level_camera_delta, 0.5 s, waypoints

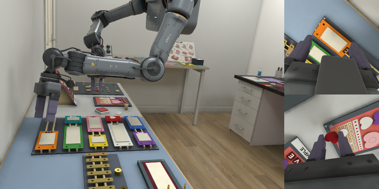R -228 394 1404, 0 100 0, 100 0 4, 33. L -314 349 830, -5 95 -32, -65 21 73, 94. Base. Camera 1276, 3 27 96, 100 -10 0

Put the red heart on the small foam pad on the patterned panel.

R525501493500572500495 L500500500 B500500500
